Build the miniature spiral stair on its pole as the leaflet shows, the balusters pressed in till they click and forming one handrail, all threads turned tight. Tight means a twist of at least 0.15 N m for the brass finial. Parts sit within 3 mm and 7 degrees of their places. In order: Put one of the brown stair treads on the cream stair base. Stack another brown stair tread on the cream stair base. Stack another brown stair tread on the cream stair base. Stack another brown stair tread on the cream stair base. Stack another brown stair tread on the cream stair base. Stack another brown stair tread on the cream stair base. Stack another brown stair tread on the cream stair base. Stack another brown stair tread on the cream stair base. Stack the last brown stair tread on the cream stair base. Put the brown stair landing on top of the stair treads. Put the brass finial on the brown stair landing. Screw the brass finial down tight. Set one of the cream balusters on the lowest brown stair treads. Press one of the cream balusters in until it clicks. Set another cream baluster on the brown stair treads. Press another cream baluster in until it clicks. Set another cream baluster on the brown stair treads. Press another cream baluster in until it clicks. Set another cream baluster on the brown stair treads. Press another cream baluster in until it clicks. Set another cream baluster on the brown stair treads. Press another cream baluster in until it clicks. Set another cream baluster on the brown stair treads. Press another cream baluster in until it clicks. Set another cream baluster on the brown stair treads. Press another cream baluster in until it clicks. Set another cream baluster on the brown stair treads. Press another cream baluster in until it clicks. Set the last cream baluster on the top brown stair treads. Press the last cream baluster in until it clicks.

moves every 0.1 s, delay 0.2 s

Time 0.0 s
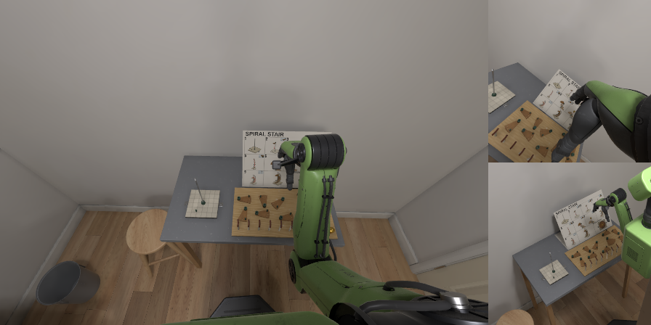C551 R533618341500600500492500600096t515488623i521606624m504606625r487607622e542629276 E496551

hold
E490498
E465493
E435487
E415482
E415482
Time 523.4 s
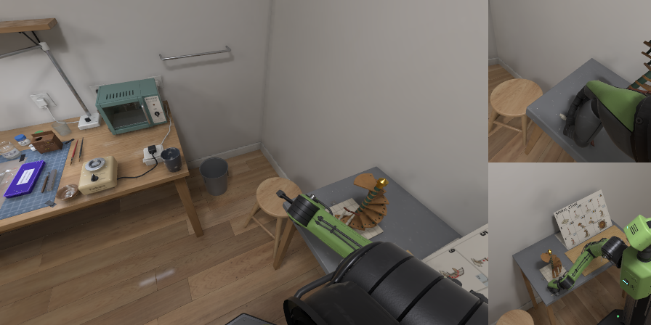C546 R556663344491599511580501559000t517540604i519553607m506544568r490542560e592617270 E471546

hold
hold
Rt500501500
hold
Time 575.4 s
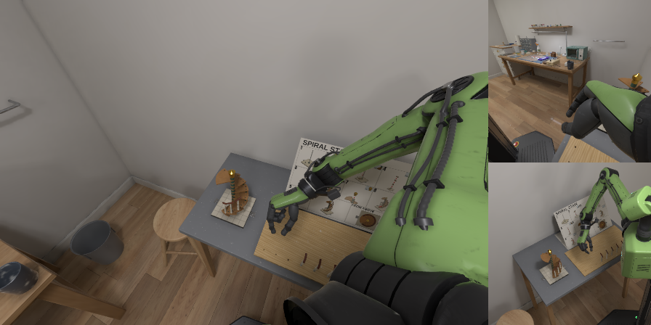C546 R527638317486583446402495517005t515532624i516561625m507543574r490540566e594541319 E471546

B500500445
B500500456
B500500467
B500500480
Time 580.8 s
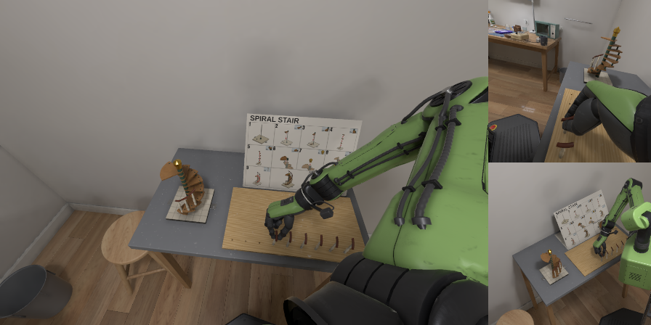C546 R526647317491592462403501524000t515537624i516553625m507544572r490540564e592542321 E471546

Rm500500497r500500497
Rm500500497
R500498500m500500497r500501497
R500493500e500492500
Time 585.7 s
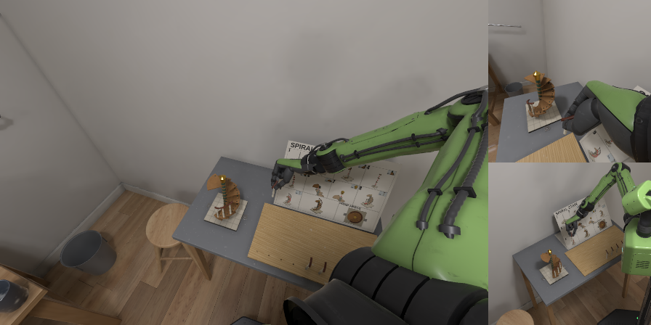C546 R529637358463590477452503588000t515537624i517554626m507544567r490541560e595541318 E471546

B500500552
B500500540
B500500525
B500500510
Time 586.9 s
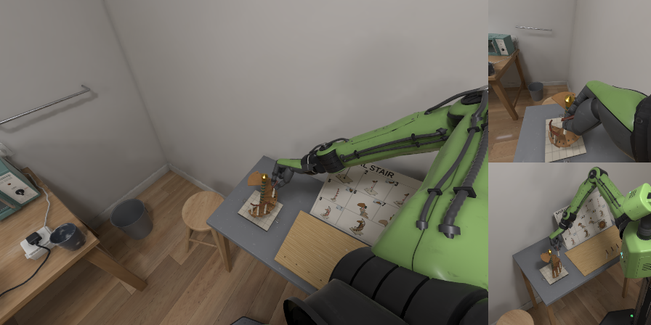C546 R529637358463590477452503588000t515537624i517554626m507544567r490541560e598541315 E471546

R499525500e500522500
R499528501e500524500
R499528501e500523500
R498526501e500523500
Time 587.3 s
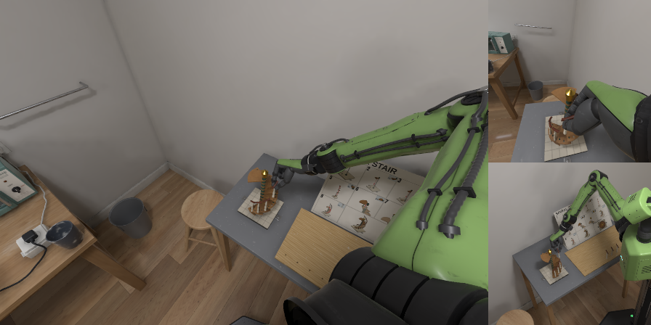C546 R529637358463590477453503588000t515537624i517554626m507544567r490541560e597543315 E471546

R498521501e500522500
R498512501e500515500
R499504501
hold
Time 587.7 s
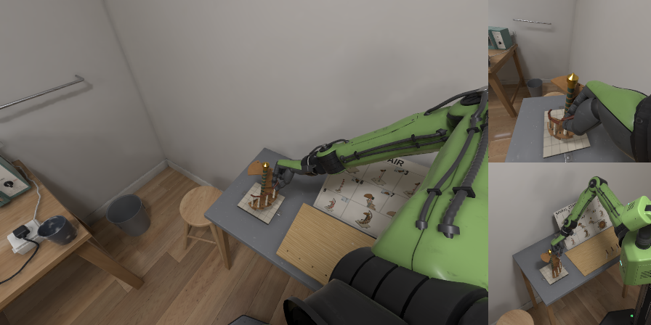C546 R529637358463590477453503588000t515537624i517554626m507544567r490541560e597542315 E471546

hold
hold
hold
R500501500
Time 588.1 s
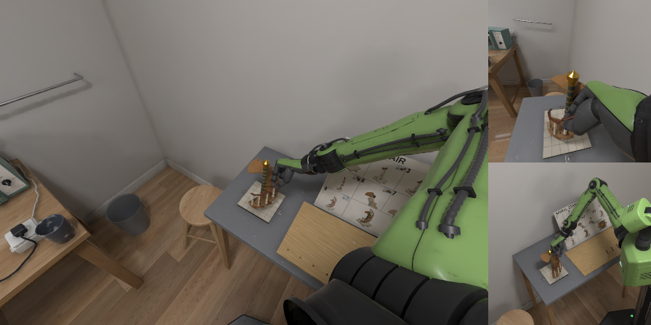C546 R529637358463590477452503588000t515537624i517554626m507544567r490541560e598541315 E471546

R501502500
hold
hold
hold
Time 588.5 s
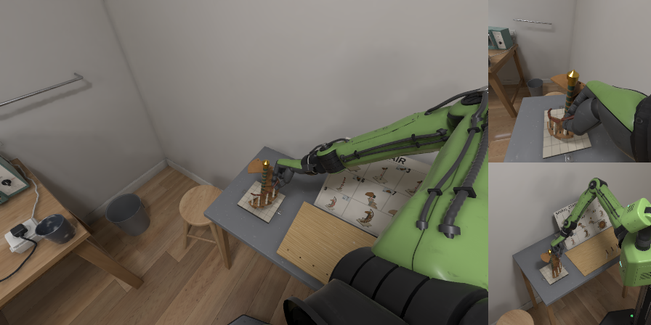C546 R530637358463590477452503588000t515537624i517554626m507544567r490541560e598541315 E471546

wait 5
R499503500
R499505500
hold
hold
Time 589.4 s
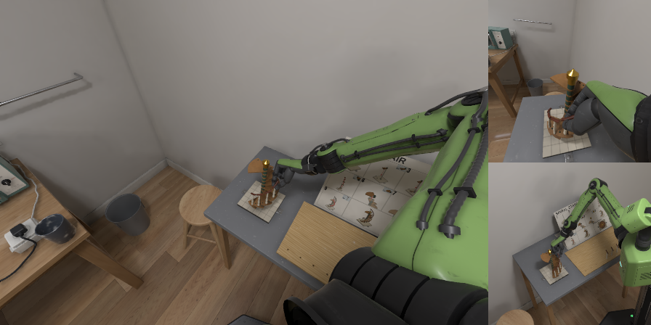C546 R529637358463590477452503588000t515537624i517554626m507544567r490541560e598542315 E471546

hold
hold
hold
hold
hold
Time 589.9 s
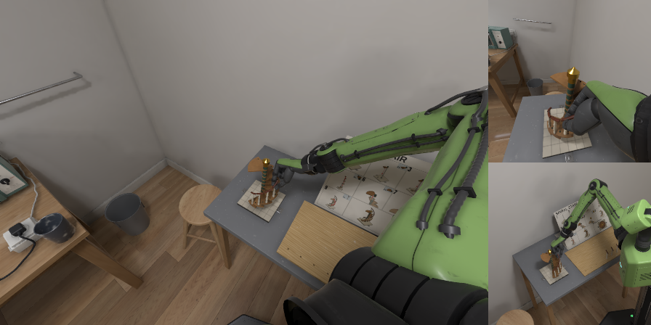C546 R529637358463590477452503588000t515537624i517554626m507544567r490541560e598541315 E471546

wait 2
Rt501503499i500497499
Rt500501500i500499500
Rt500499500i500501500
Rt500497500i500502500
Rt500496500i500504500
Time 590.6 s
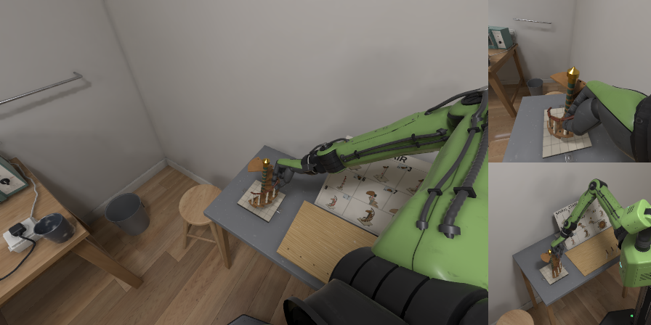C546 R529637358463590477452503588000t515536625i516554626m507544567r490541560e598541315 E471546

Rt500494500i499509500m500500501r500500501
Rm500499504r500499504
Rt500498500r500499505
Rm500499504
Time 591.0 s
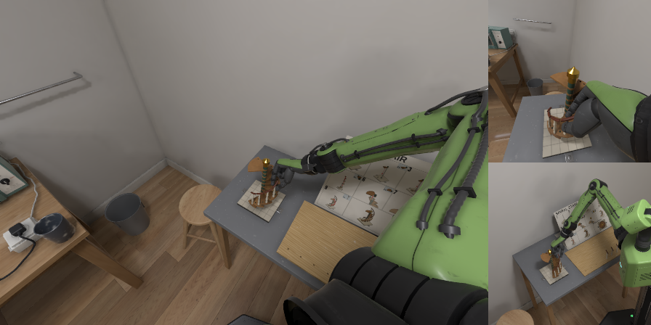C546 R529637358463590477452503588007t515531624i516561626m507544569r490541561e598541315 E471546

Ri499500499r500500503
Rm500500502
Rm499500502
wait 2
R500500498502498500500t500493500i500507500
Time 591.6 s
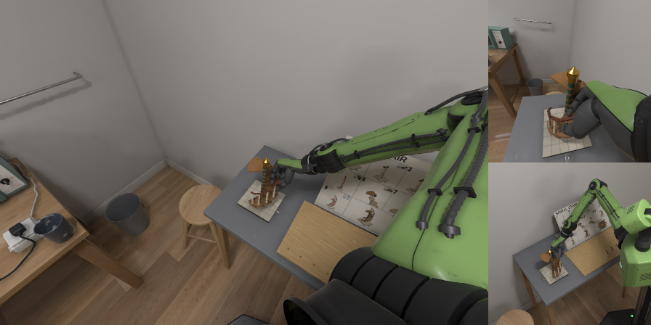C546 R529637358463590477452503588008t515530624i515563625m506543574r490540566e598541315 E471546

R499500497503496499500t500488500i500513500
R499500495504494499500
R499500494506492499500
R499501494507491500500
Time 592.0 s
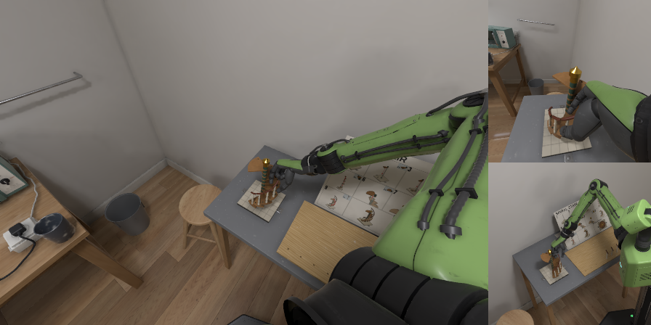C546 R529637357465591478448500585023t515521625i515573625m506543574r490540566e598542315 E471546

R498501494507490500500
R498500494507491500500
R497500494507491500500
R498500495506492499500
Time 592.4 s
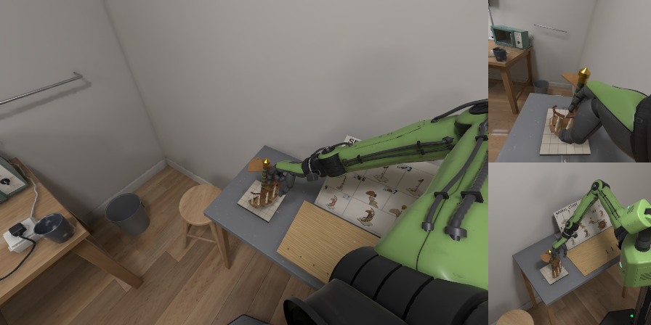C546 R529638355468593484436491576026t515518624i515576625m506543574r490540566e601545312 E471546

R498500495506493499500
R498499496505494500500
R499500498503496500500
R500500499501498500500
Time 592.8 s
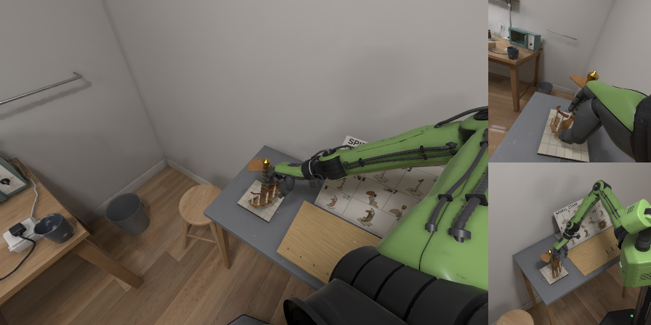C546 R528638353470595488429486569026t515518624i515576625m506543574r490540566e603547310 E471546

hold
hold
hold
R500501500
R500504500
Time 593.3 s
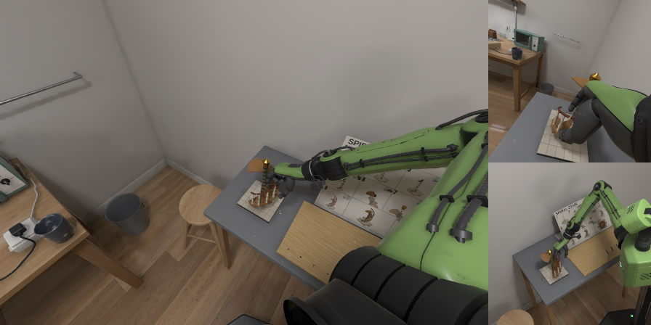C546 R528638353470595489428485567026t515518624i515576625m506543574r490540566e603547310 E471546

R499507500e500508500
R499507500e500508500
hold
R500501500
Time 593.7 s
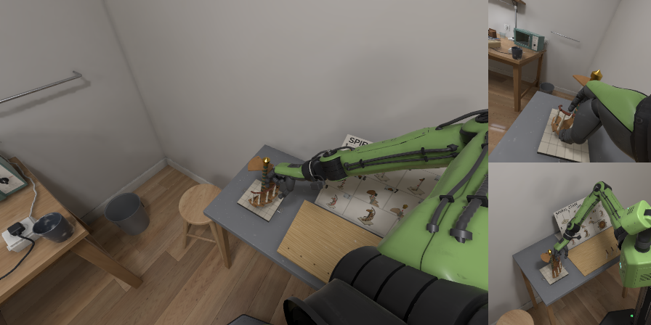C546 R528638353470595489428485568026t515518624i515576625m506543574r490540566e603547310 E471546

hold
Rm501500501
Rr499500501
hold
R501501500500500500500
R501502500
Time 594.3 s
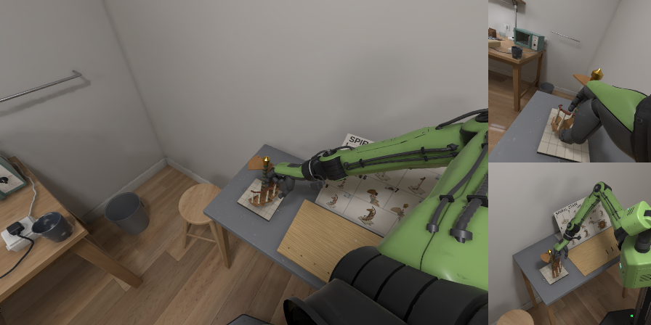C546 R528637353470595489428485567026t515518624i515576625m506543574r490540566e603547311 E471546

R501503499500500499500
R501504499m500501500r500499500
hold
R501503500499501499500
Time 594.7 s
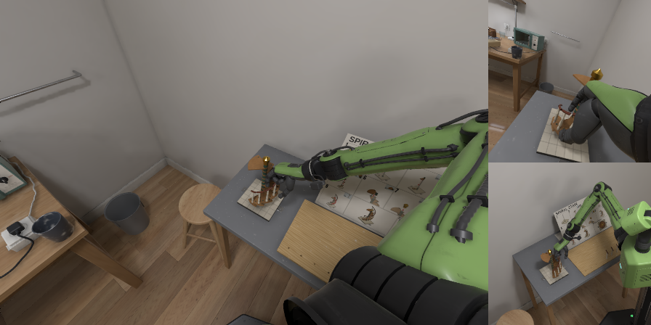C546 R528638353471595490427485567026t515518624i515576625m507544574r490540566e603547311 E471546

R502503499m500500502
Rr501500501
Rm499500502
Rm499500502
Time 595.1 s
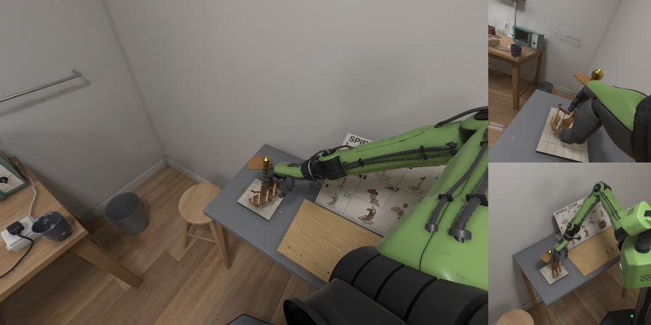C546 R528638354472595490428486568027t515518624i515576625m507544573r490540566e603547311 E471546

hold
R501504499m500500502
R501504498r499500500
R502505498499500499500m500500503
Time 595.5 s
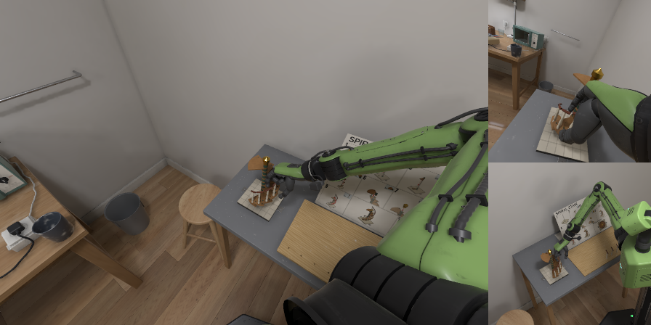C546 R528638354472595490428486568027t515518624i515576625m506544573r491540566e603547311 E471546

hold
Rm501500503
hold
hold
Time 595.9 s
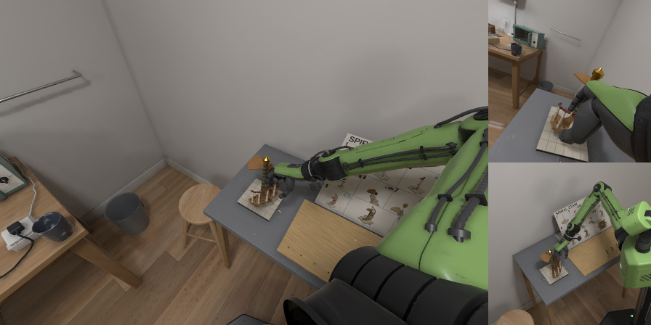C546 R528638354473596490428486568026t515518624i515576625m506544573r490540566e602546312 E471546

R502501499497498502500
R501497499494495504500
R501491499492492506500
R500484498490490507500m500500501
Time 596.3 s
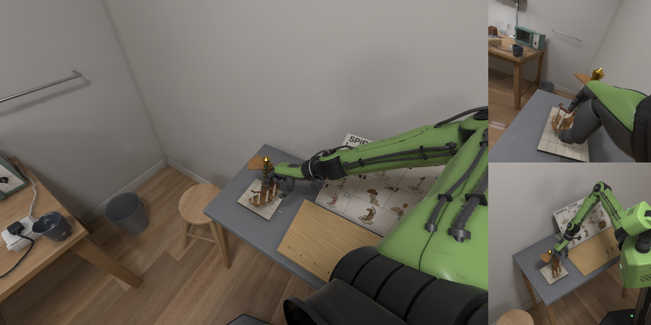C546 R528637353470594485425487565026t515518624i515576625m507543576r490540566e602546311 E471546

R499479494489489508500m500500499
R499480489490490508500m500500498
R500485487492491507500
R500491489494494505500
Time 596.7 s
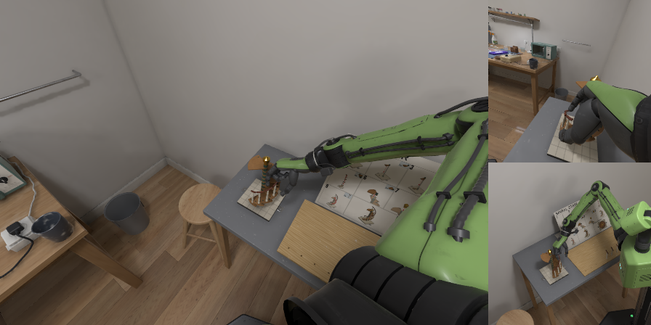C546 R528629349463587467417486555026t515518624i515576625m507544575r490540566e600543313 E471546

R500496493496497502500
hold
hold
hold
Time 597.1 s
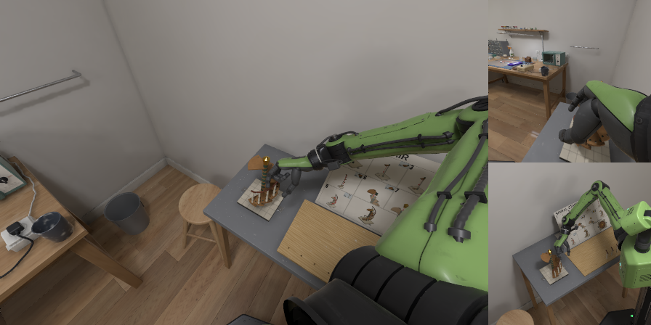C546 R528627346462584461416486552026t515518624i515576625m507544574r490540566e600543313 E471546

hold
B500500493
B500500480
B500500463
B500500449
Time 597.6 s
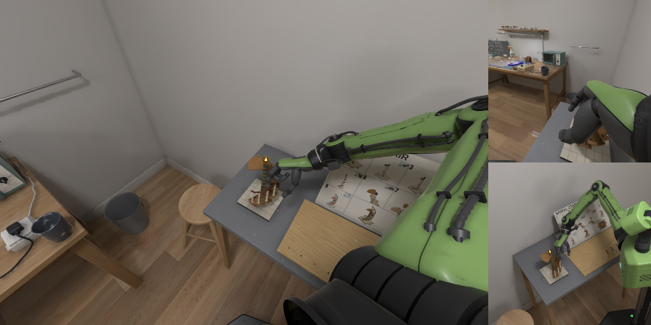C546 R528627346463584461416487552026t515518624i515576625m507544574r490540566e601543312 E471546

R502500500 B500500439
B500500431
B500500427
B500500425
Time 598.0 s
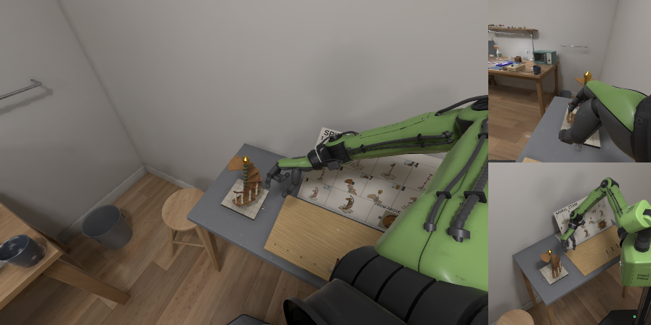C546 R528627347463584461416486552026t515518624i515576625m507544574r490540566e603543310 E471546

B500500427
B500500431
B500500440
B500500451
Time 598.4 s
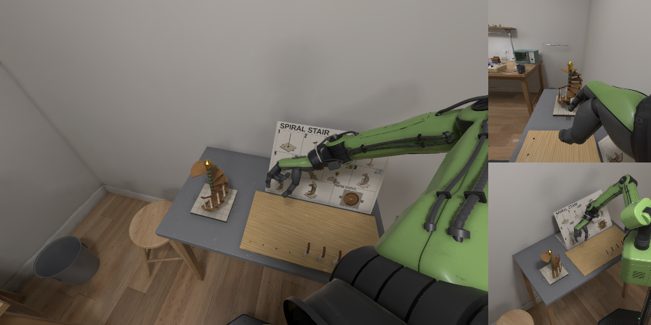C546 R528627347462584461416486552026t515518624i515576625m507544574r490540566e602543311 E471546

B500500464
B500500479
R499499500
R498499500
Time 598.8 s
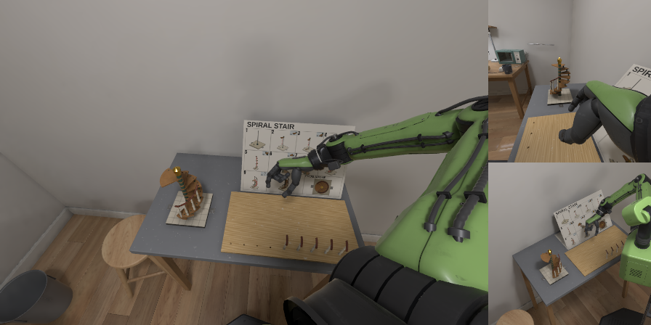C546 R528627347462584461416486552026t515518624i515576625m507543574r490540566e600543313 E471546

hold
hold
hold
R501507490501496499500t500503500i500498500
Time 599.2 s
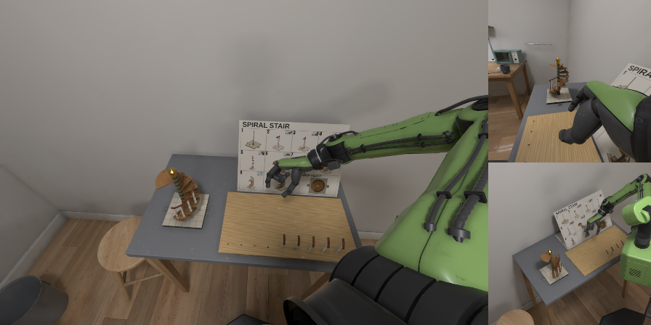C546 R528627346462584461416486552026t515518624i515576625m507544574r490540566e600543313 E471546

R502515479501491498500t500511500i500490500
R504523465502485498500t500512500i500489500
R506527456502481499500t500511500i500489500
R507526453502480499500t500503499i500497499r500500499
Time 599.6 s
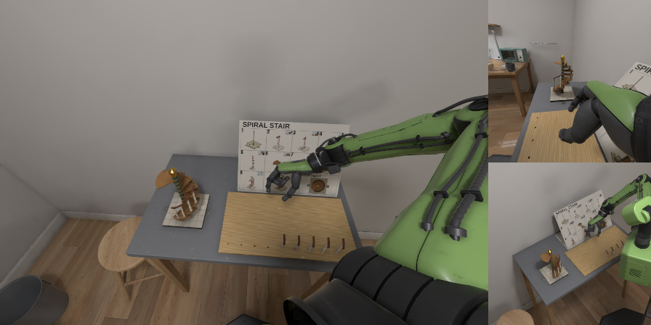C546 R529631341467585459411487544018t515524625i515571625m507543574r490540566e599544314 E471546

R507522456501482500500t501506498i501494498m500500497r500500497
R505515466500486501500t500499500i500499500m499500500r501500500
R503509477500490501500t500503500i500496500m500500499r500500499
R502504489t500504499i500496499m500500497r500501498
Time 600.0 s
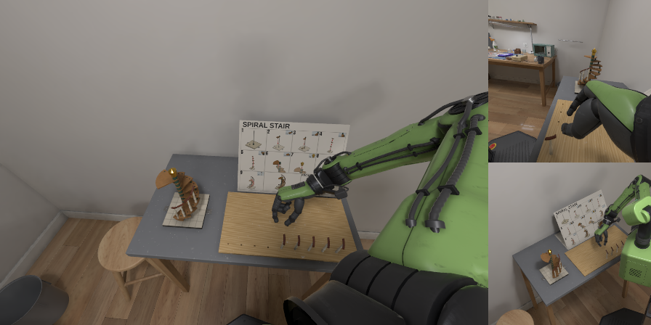C546 R532642321479586454403486519005t515533623i516562624m507544573r490540565e597546317 E471546

Rt500500501i500500501m500500501r500500501
R500500500t500501500i500501500
Rt500503499i500498499m499500500r500500499
Rt500499500i500500501m500500501r500500501
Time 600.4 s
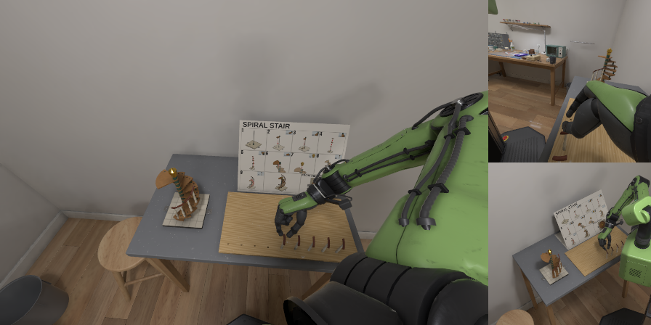C546 R533643317482586453402486512002t515534624i516560624m506543574r490540565e596546317 E471546

R500502500
R500505500
R500505500
hold
hold
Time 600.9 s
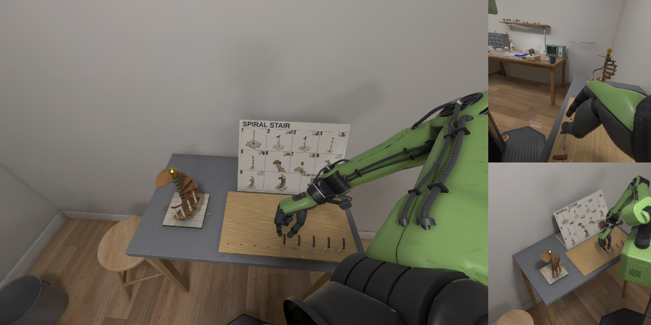C546 R533644317482586453402486512004t515533624i516561626m506543574r490540566e596546318 E471546

R500503499501500499500
R501507499503501499500
R501512498505502497500
R501515498506503496500
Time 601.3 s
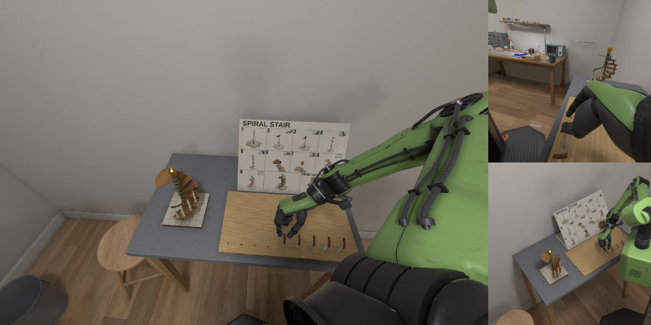C546 R533645317482587454402487512004t515533624i516561626m506543574r490540566e596546317 E471546

R500514498506504496500
R500512499506504496500
R500509499505502496500
R500506499504501497500
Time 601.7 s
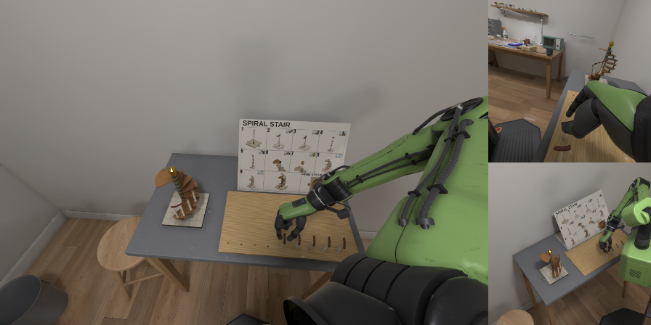C546 R534651317485592463402491517004t515533624i516561626m506543574r490540566e598548316 E471546

R499503499502501499500
hold
hold
hold
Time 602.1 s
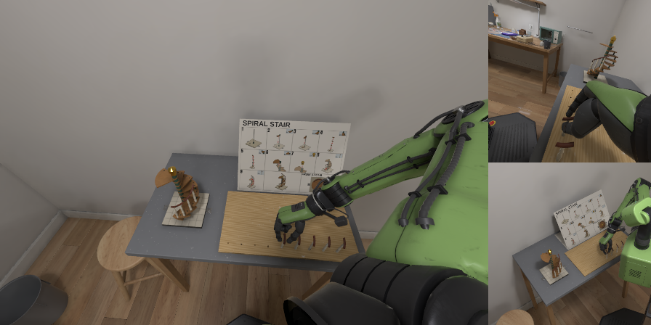C546 R534652316487593466402493518004t515533624i516561626m506543574r490540566e598548316 E471546

Rt500504500i500493499
hold
Ri501494500
Rt500504500i501495500
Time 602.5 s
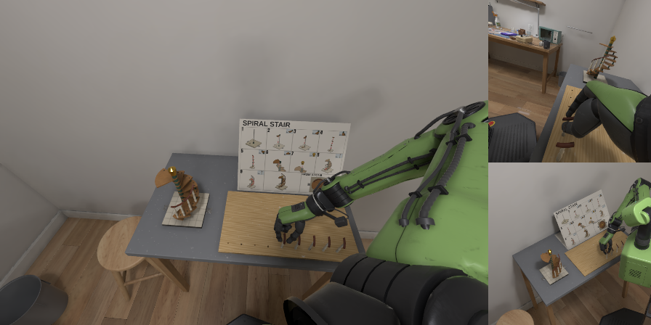C546 R534652316487593467402493518000t515535624i516556625m506543574r490540566e598548316 E471546

Rt500501499i500498499
Rt500504499i500496498m500500498r500500498
Rt500503499i500498498m500500497r500500497
Rt501505499i501496499m500500497
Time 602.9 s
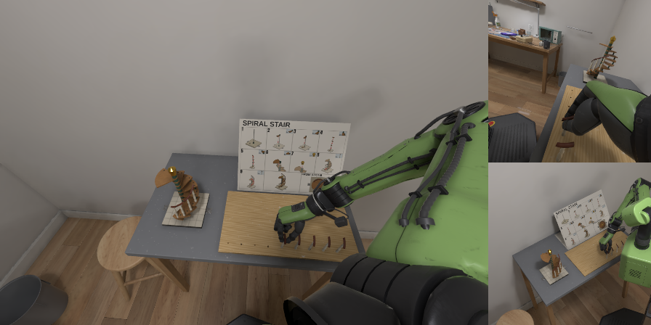C546 R534652316487593467402493518000t515536624i516554625m506543574r490540566e598549316 E471546

Rm500500497r500500497
Rt500504499m500500497
Rr500501498
R500498500
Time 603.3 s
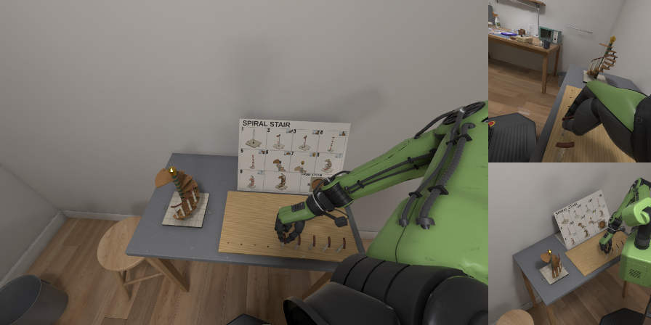C546 R534652316487593467402493518000t515537624i517554625m506543570r490540562e598549316 E471546

R500493500e500493500
R500486500e500485500
R500478500e499480501
R500473500e499476501
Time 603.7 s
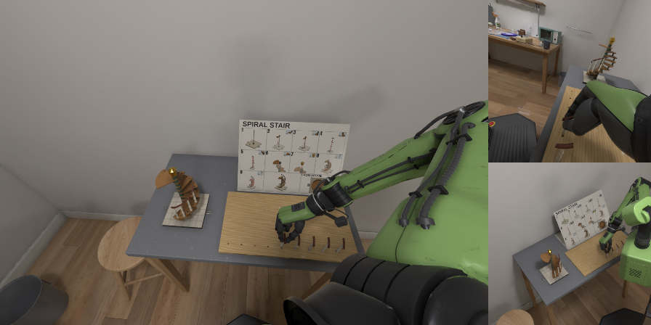C546 R534652317487593466402493518000t515537624i517554625m506543569r490541561e598548316 E471546

R500472499e499476501
R501473499e499477501
R501474499e500477500
R502474499e500477500
